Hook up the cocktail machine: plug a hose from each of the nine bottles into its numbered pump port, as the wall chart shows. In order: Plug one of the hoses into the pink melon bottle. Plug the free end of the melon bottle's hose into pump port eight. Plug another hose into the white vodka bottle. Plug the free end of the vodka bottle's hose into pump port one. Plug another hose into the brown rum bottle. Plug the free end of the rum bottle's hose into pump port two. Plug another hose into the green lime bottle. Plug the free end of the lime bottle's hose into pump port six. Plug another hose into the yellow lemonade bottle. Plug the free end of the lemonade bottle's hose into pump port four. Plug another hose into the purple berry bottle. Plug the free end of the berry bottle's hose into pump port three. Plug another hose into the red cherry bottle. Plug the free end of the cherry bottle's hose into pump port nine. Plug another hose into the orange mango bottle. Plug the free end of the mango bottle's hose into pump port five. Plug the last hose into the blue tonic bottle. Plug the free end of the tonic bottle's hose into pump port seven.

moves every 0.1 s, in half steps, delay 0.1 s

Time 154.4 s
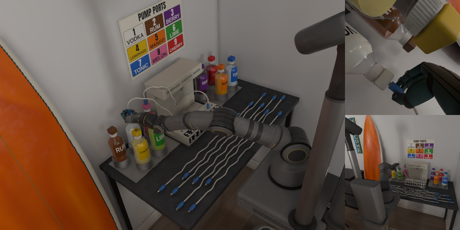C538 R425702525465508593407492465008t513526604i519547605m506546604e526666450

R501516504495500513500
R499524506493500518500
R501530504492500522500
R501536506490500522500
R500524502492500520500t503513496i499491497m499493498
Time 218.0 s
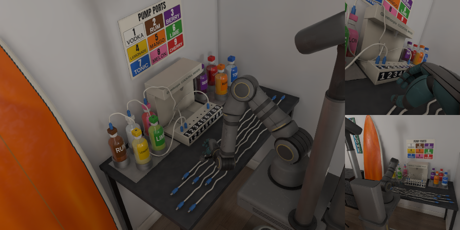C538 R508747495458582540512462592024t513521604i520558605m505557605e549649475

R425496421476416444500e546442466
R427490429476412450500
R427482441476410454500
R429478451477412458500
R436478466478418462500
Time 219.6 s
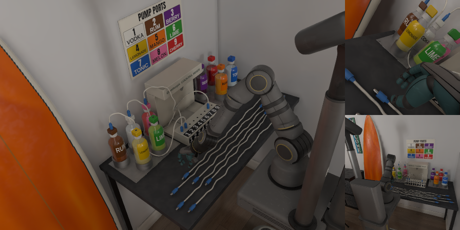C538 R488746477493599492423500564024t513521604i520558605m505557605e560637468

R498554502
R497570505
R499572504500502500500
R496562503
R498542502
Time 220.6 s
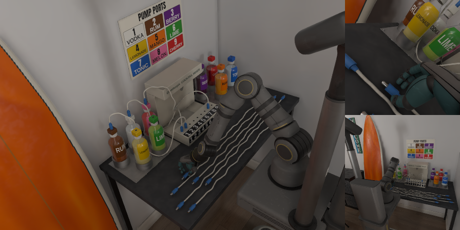C538 R486761479493599492424500565024t513521604i520558605m505557605e552649478

hold
hold
hold
Rt500502500i500497500m500499501
Rt500505500i500495500m500496501
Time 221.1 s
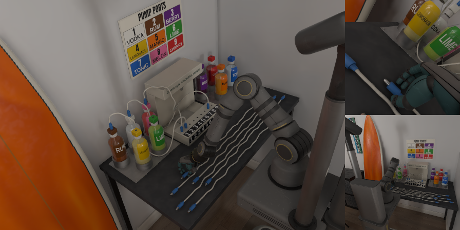C538 R486762479493599492424500565023t513521604i520557605m505556605e552650478

Ri500495500
Rt500504500i500494500m500495500
Rt500504500i500494500m500495500
Ri500494500m500495500
Rt500499500i500500499m500495500
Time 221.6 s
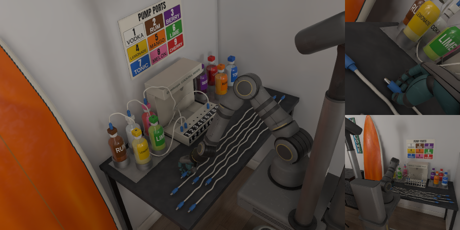C538 R486762479493599493424499565012t513526605i521550606m505550605e552649478

Rm500495500
Rm500495500
Rt501506499i499496500m500499500
Rt501515496i498492499m500497498
Rt502522493i498489497m499494496
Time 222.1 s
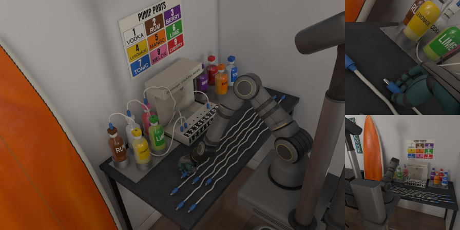C538 R486762479493599493424500565009t513526604i520549606m506547605e552649478

Rt502521492m499492495
R500498500i498488495m499491495
R500492500t502520492e506496501
R500480500e509486494
R500470500e514478487
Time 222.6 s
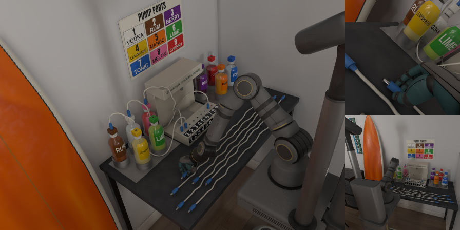C538 R486761479493599492424500565008t512528604i520549606m505547605e552649478

R500464500e514472481
R500464500e514472479
R500472500
hold
hold
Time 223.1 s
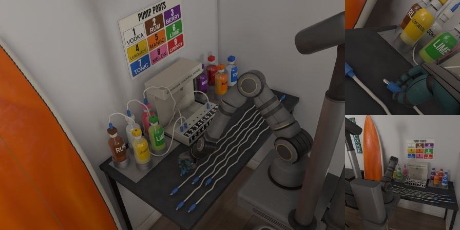C538 R486756479493599492424500565008t512528604i520549606m505547605e555645475

hold
hold
R500490502
R500478502502500500500
R502444502512500500500
R502408500524502497500
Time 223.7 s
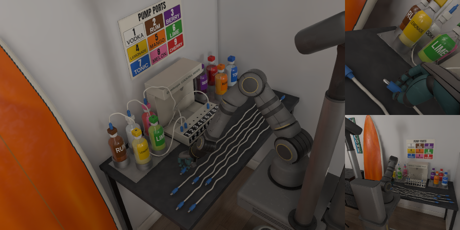C538 R486753479493600493424499565008t512528604i520549606m505547605e556642473

R502372500546502497500
R504352499565502497500
R506346499581502496500
R508350500589500494500
R507354503595498493500
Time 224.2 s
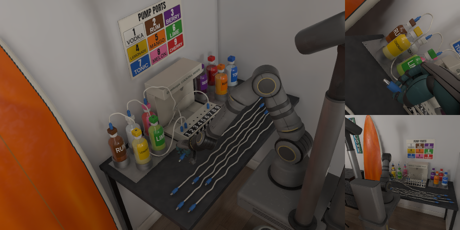C538 R487727480495595532424475560008t512528604i520549605m505547605e563630454

R504354507596496493500
R498354513597492495500
R494352522595488495500
R484354534591482494500
R473354546588476490500
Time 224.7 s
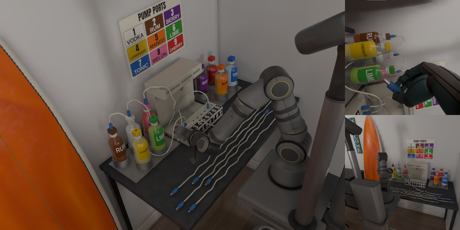C538 R486699484494559580420449532008t512528604i520549605m505547605e567628446

R456364564581468486500
R439378580573464479500
R420406598563458469500
R406438611553456461500
R395480617545454450500e466522566
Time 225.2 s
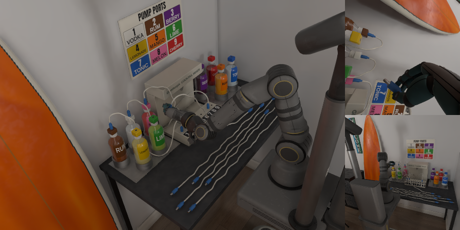C538 R474676499478519596411455489008t512528604i520549606m505547605e569627448

R393516617538456443500
R405554605530460445500
R424578587521466451500
R451578559513476465500
R472564534507486476500
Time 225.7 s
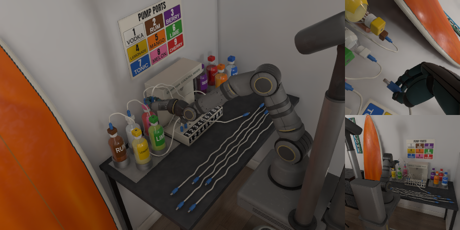C538 R456683516460510591409489461008t512528604i520549606m505547605e560634462

R489540515
hold
R500508502500498498500
hold
R500500502
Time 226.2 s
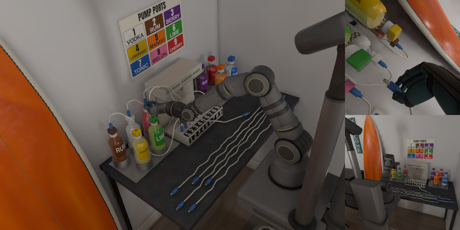C538 R454688518457511590410495458008t512528604i520549606m505547605e558636464

hold
hold
R500510502
R500520502
R500538502
R500548500
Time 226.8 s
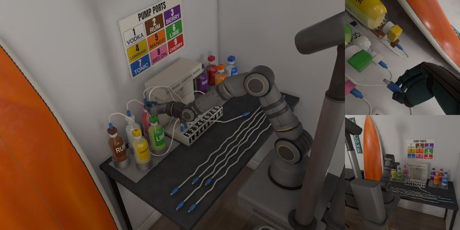C538 R454689518457511590410495457008t512528604i520549606m505547605e557637465

R502552500
R502550500
R502538502
R500528502
R500518500
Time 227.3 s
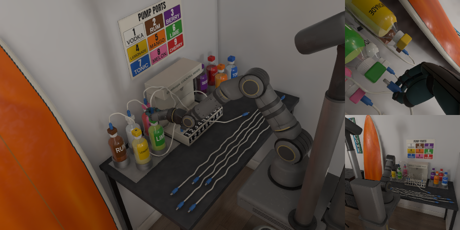C538 R454698518457511590410495457008t512528604i520549606m505547605e554640468

R500512500
R500508500502500500500
hold
hold
hold
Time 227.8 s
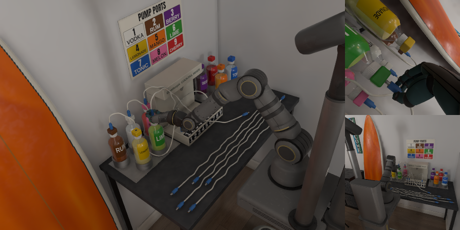C538 R454700518457511590410495457008t512528604i520549605m505547605e553641468

R500510502496500503500
R500518502493500507500
R501526504491500514500
R501532504489500518500
R501536506490500520500
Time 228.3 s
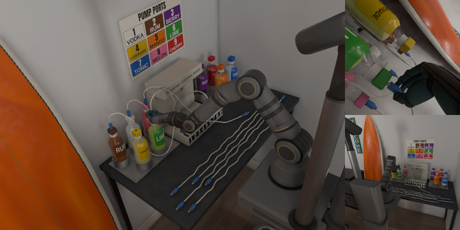C538 R454702518456510589410489458008t510528604i520548605m505548605e552643470

R503536505489500518500
R503534505491500514500
hold
hold
hold
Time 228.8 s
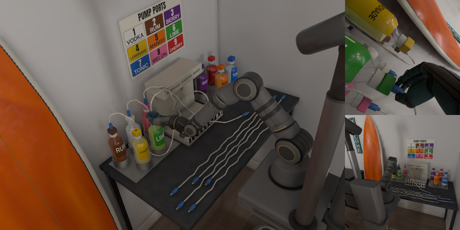C538 R454704518455509589412477458007t507529603i520548605m505549605e550646473

hold
R501514504500500488500
R501506504504502479500
R500498502507502474500
R500494502509500474500
R500492502508500478500
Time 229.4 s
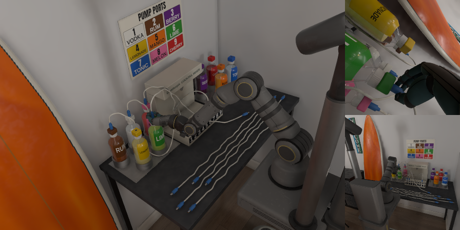C538 R454703518456510589410485458007t509529603i520549605m505549605e552644471

R500492502t504515495i498491497m500492497
Rt500505499i499497499m500498499
Rt498500500i499500500m500501500
Rt498499500i500501500m499502500
Rt498499500i500501500m500502500
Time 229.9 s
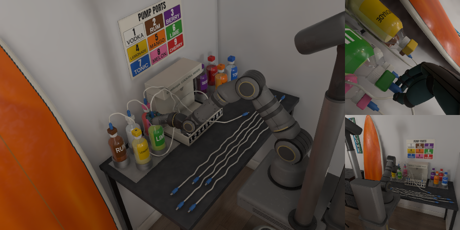C538 R454702518457511590410494457011t510526604i520551606m505549605e552642469

Rt499498499i500502499m500503500
Rt500496499i500506499m500506500
Rt502496500
Rt503498501i500503500
Rt503499501
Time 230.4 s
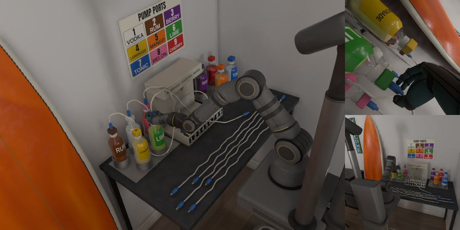C538 R454702518457511590410494457020t510523604i520556605m505555605e552642469

hold
Rm501500500
Rt501499500i500501500m501502500
R504498497
R506498491e506496501
R515494473e513486491
R528492456498500502500
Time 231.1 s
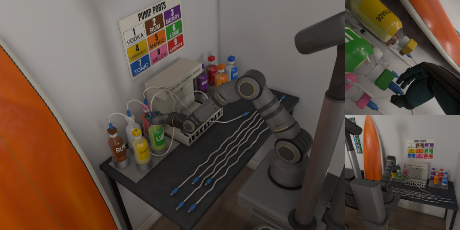C538 R455702517457511590410494458023t512521604i520557605m506558605e553642469

R557486438494498509500
R589480433484498522500
R621484463473496536500
R644492504461496549500
R655500548451498553500
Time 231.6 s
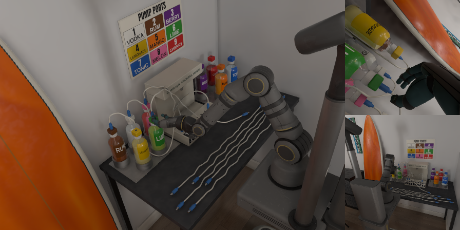C538 R468700508455514588412481457024t513521604i520557605m506558605e562634464

R658502576445500552500
R660502596443508542500
R662502606444514534500
R660500615445524519500
R659500619447534509500
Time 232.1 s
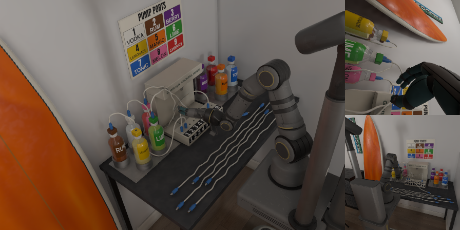C538 R497700522451530582421444474024t513521604i520557605m506558605e573631466

R655500620448544496500
R650502619453554487500
R644504616456562482500
R639510613457568478500
R632518610457572478500
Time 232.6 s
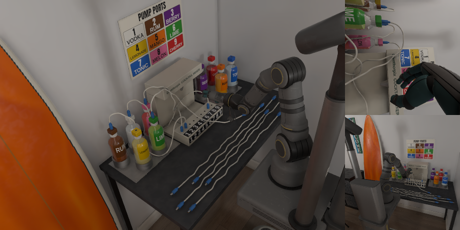C538 R526702545478557579418445516024t513521604i520557605m506558605e581628459

R630526606455574480500
R625540603452572485500
R623554602449568492500
R620572598443560501500
R615590593437552513500
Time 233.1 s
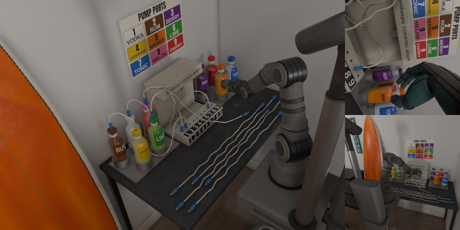C538 R552709564518578559432466565024t513521604i520557605m506558605e580630465

R605612585433540522500
R593628575432530528500
R575636558438518529500e583596620
R553632542449510529500e578600603
R531606524464504522500
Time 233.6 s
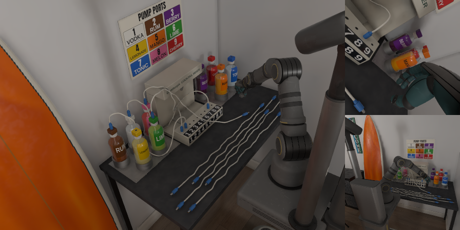C538 R570731578516597517453492588024t513521604i520557605m506558605e590644487

R515574511478500515500
R505540505
hold
hold
hold
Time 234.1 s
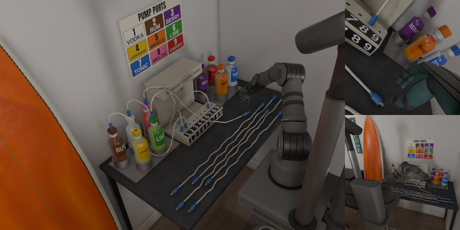C538 R572744580508600504454500589024t513521604i520557605m506558605e594652493

hold
R497512496
R497528495
R494550489
R493568485500502500500
R491582486
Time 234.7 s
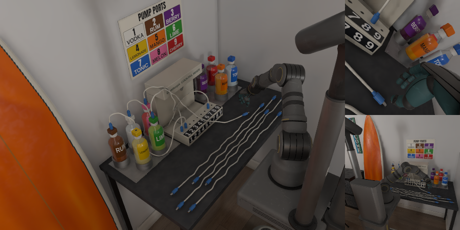C538 R572748579508600504454500589024t513521604i520557605m506558605e595654494

R491584486
R494570491
R497550495
R500528498
hold
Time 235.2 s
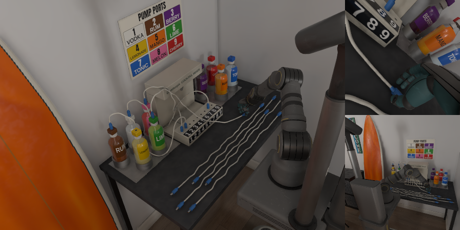C538 R571761577508600504455500589024t513521604i520557605m506558605e595660498

hold
hold
Rt500503500i500498500m500497500
Rt500505500i500496500m500495500
Rt500505500m500495500
Rt500505500i499495500m500495500
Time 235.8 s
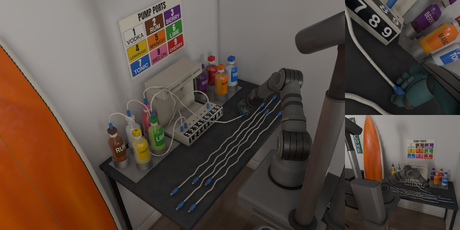C538 R571762577508600505455499589018t513524605i521555605m506554605e596661498

Rt500504500i499495500m500495500
Rt500505500i500495500m500495500
Rt500499500i500495500m500500499
Ri500495500
Rt500503499i500499500m499497499
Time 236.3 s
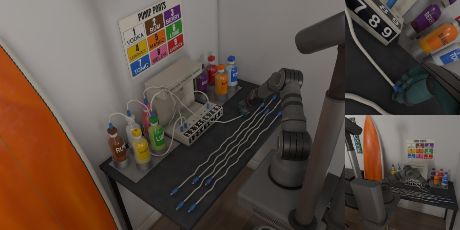C538 R571762577508600505455500589012t513526605i520550606m506552606e596661498

Rt501512497i499497499m499494499
Rt502519494i498494497m499491497
Rt502523491i498490496m499489495
Rt502521492
R500498500
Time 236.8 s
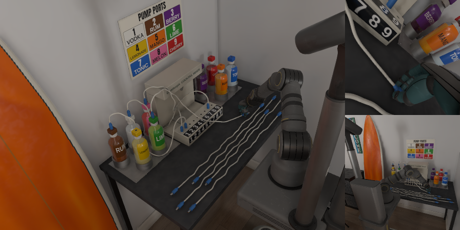C538 R571762577508600505455500589008t513529604i520549605m505550606e596661498

R498492498
R498480498m500489495
R498470500
R500462500
R500464500
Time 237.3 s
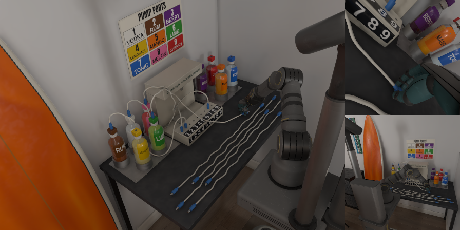C538 R571759577508600504455500589008t513529605i520549605m505550606e595658497

R500472500
hold
hold
hold
hold
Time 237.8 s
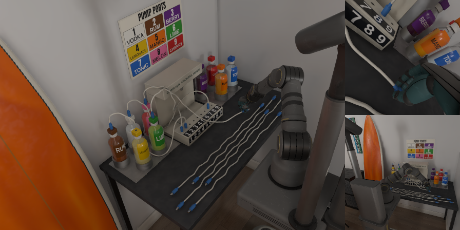C538 R571755577508600504455500589008t513529605i520549605m505550606e595656496

R500490500
R498476502500502502500
R495438507503506505500
R491398516506512509500
R483356528509520516500
R473328538513528522500
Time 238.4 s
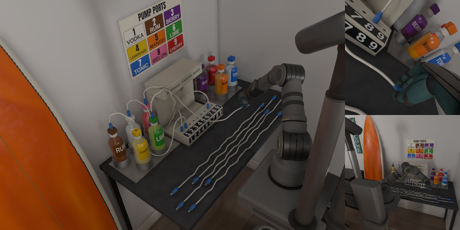C538 R570743579505600506459496591008t513529605i520549605m505550606e594650492

R463316548514536528500
R454312554517542531500
R446320556516550538500
R439332553515554542500
R431356544512560549500
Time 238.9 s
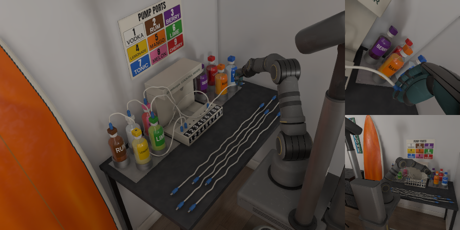C538 R561710588487598517488482598008t513529605i520549605m505550606e583641483

R425380533510562551500
R416414517505564554500
R411442502499566555500
R403480483491566557500
R396510468483564558500
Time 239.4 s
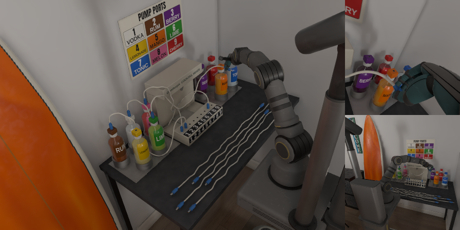C538 R545693592464589528534484593008t513529605i520549605m505550606e566640478

R387546447477560556500
R382574432474552554500
R384600421482540553500
R393618415494528550500
R413622422515514546500
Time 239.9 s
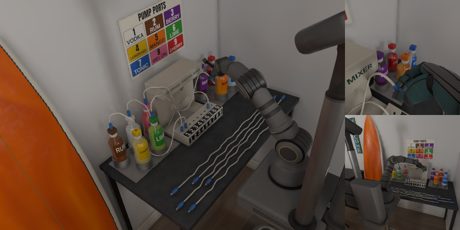C538 R523706580444577532562513577008t513529605i520549605m505550606e551644471

R434616434535504542500
R455604448549494539500
R472592461557488538500
R482578471561482541500e499552564
R488566480564478544500e486580572
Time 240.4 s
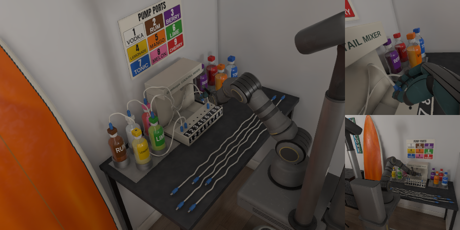C538 R514725571427549548558506581008t513529605i520549605m505550606e549648473

R493552485560474545500e480596571
R496540491554472544500
R501526494542476534500
R501514496527484523500
R502506498515490513500
